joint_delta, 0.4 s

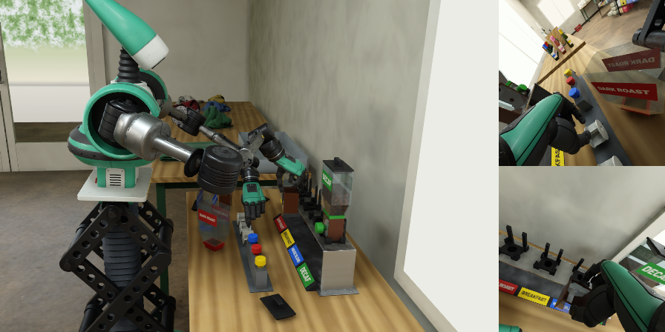R joints 73 37 -79 108 40 -76 83, 517 -39 979, 2 19 -98, 99 -12 0, 27, tips 15 17 124, 16 73 125, 6 45 62, -10 42 56, -22 41 51. L joints 56 47 -81 100 92 -45 -50, 392 54 825, 0 -6 -100, -1 100 -6, 5, tips 15 -33 124, 16 -63 125, 6 -43 74, -10 -40 65, -21 -39 59. Torso joints 316. Base. Camera 196 -1385 1484, 13 95 -30, 99 -13 2

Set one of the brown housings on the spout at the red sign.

R535304491317503505474485t501511499i500489498m500499501r500500500l500500501 L500499500498501500499495t500493498i501508498m500500497r500500497l500500497 B500500500
